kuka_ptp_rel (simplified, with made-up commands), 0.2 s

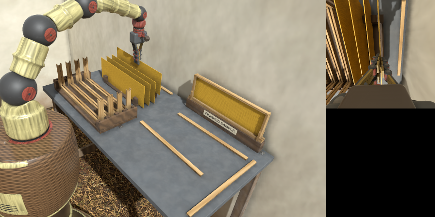R joints 20 36 29 47 0 68 -73, 743 -263 185, 0 0 -100, 80 -60 0, 2. Torso joints 265. Base. Camera -699 -638 895, 81 11 -58, 19 -98 8

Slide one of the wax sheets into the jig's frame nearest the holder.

PTP_REL {A1 -0.01, A2 -2.12, A3 -2.06, A4 -0.70, A5 0.00, A6 4.90, A7 0.01}
GRIP(0.0)
SET_torso({t1 -2.7})
